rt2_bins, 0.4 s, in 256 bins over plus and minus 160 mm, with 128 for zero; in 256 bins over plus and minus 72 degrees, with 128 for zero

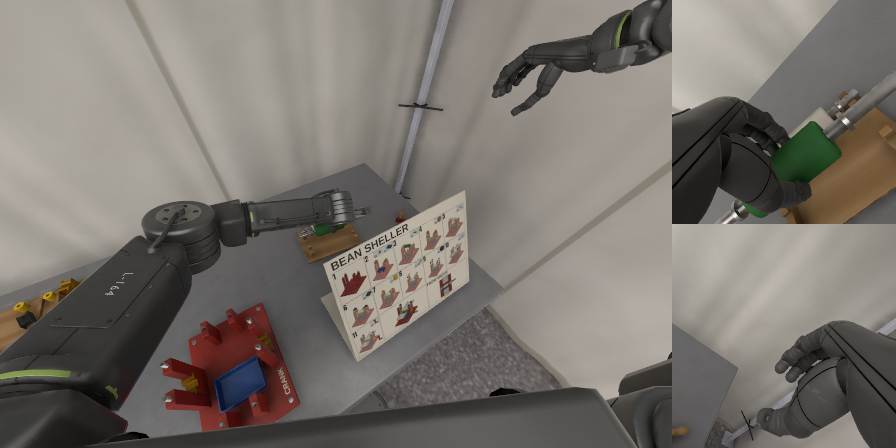R 541 -362 1230, 28 10 -96, 90 32 29, 35, tips 12 15 105, 18 63 105, 3 63 105, -11 64 102, -23 65 92. L 584 -33 858, 1 0 -100, -96 -29 -1, 32, tips 14 -17 105, 18 -61 105, 3 -61 105, -10 -61 102, -23 -73 92. Base. Camera 132 -11 1407, 64 -6 -77, -9 -100 0

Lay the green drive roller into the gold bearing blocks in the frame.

0 128 128 128 128 128 128 143 128 128 128 128 128 128 128 128 128 128 128 128 128 128 128 120 172 183 127 128 113 201 127 128 128 128 128 128 127 128 129 128 128 128 128 127 128 128 128 128
